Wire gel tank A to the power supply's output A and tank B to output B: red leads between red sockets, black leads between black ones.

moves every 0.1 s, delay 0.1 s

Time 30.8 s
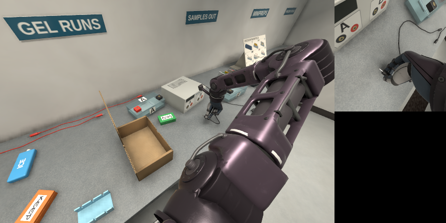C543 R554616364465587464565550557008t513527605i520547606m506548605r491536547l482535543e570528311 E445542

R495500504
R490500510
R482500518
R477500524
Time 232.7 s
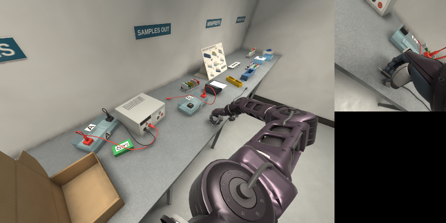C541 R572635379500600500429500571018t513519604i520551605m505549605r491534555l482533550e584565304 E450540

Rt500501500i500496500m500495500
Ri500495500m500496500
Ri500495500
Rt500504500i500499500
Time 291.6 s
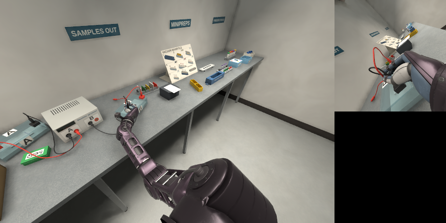C541 R442610389441500581581499559008t513525605i521544606m505549605r492534555l482533550e490623290 E450540

Rt502523492i497491496m500490496
Rt502524490i497490495m499490495r500500497l500500498
Rl500500498
Rt501523490i496489495m499490495r500500498
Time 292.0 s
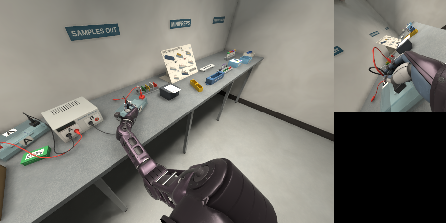C541 R442610389441500581581499559004t514528605i521544606m506547605r492534554l482533549e490623290 E450540

Rt501524490m500489495r500500498l501500498
R500503499r500500498
R500507499i497488495r500500498l500500498
R499511500r500500498l500500498
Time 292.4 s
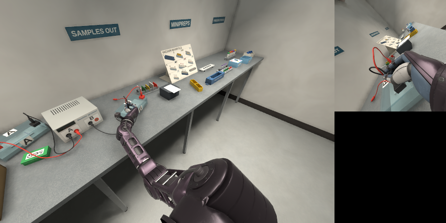C541 R442610389441500581581499559003t515530604i520544605m506547605r492533551l483533546e490623290 E450540

R499516500
R498520501
R498522501t497523490i497486494m498487494r500501499l500501499
R498518501
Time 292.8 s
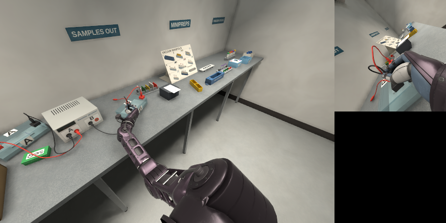C541 R441613390441499581581499559003t520531604i520545606m506547605r492533549l482533544e491623292 E450540

R498514501
R499501500
R500491499t494523490r499501499l500501500
R500489499t494516494i493492497m498492495r499500501l500500501
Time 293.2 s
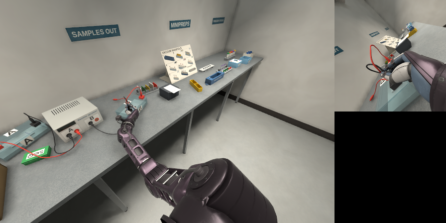C541 R441614390441499581581499559003t524531604i525545606m507547606r492534548l482534543e490623292 E450540

Rt493502498i496503499m499502498r500499505l500499503
Rt492493500i498512500m499509500r500499504l501498505
Rt494492500m499510500l500499504
Rt496491501i500511500m499508501r500500502l500500503
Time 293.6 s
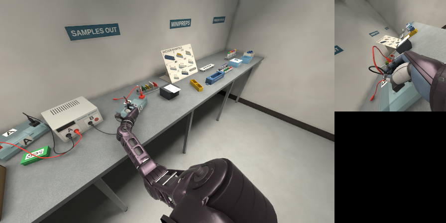C541 R442611389441500581581499559008t515528604i520548605m506550605r492534552l482533546e491623290 E450540

Rt499496500i499504500m499503500
Rt500499500r500500502
Rr500500502l500500501
Rt500501500
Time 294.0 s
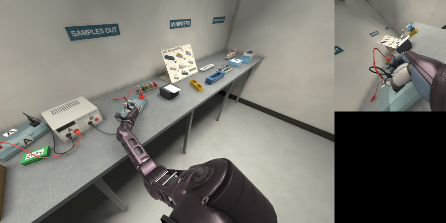C541 R442611389441500581581499559023t512521604i520557606m505557605r492533554l482533550e490623290 E450540

hold
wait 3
R508499487
R517498475
R525492465e526519476
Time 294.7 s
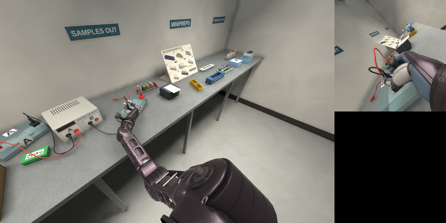C541 R443611387441501581581499559022t512522604i520557606m505557605r492533555l482533550e491624289 E450540

R527484464e534517484
R527474463e541514495
R525470465e540509503
R516478475e528504506
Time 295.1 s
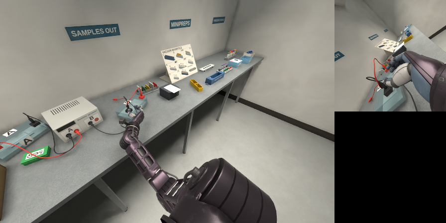C541 R453605374441501581581499559022t512522604i520557606m505557605r492533555l482533550e502630282 E450540

R507489488
hold
hold
hold
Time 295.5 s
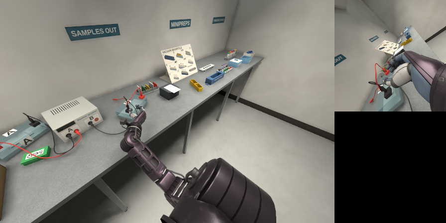C541 R456600369441501581581499559022t512522604i520557606m505557605r492533555l482533550e509631283 E450540

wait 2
R499499499
R498498500501499500500
R497496502501497499500e507498510
R496494504501495498500e512496517
R495492506502494497500e516494523
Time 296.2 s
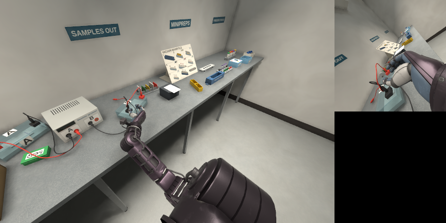C541 R456600370440500580580499560022t512522604i520557606m505557605r492533555l482533550e510631285 E450540

R494492507502492496500e518491525
R493491508502491495500e522488529
R493491509501490493500e526485533
R495492509501489491500e529481537
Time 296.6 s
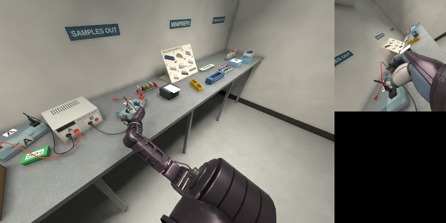C541 R453597372433501574574494567022t512522604i520557606m505557605r492533555l482533550e517628294 E450540

R497494510500488489500e533476538
R500497511499488487500e536469539
R504499512498489485500e538463539
R509502513497491482500e539457538
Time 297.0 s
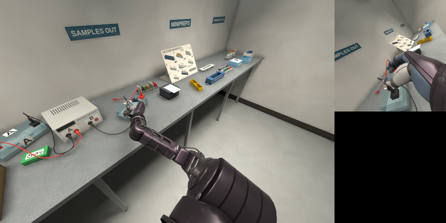C541 R451595376424511564562485577022t512522604i520557606m505557605r492533555l482533550e528620307 E450540

R516505515495493480500e541451536
R525508517494495478500e542444532
R536509519492498477500e542439526
R546509519491501476500e542434520
